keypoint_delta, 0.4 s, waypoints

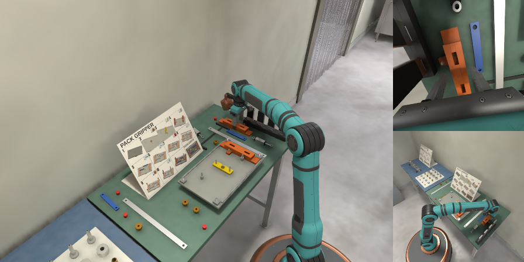R 220 1075 1402, 0 100 0, -64 0 -77, 57. Base. Camera 1130, -1 63 77, 100 2 0

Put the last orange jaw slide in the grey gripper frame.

R498532500501500502501501502 B500500500
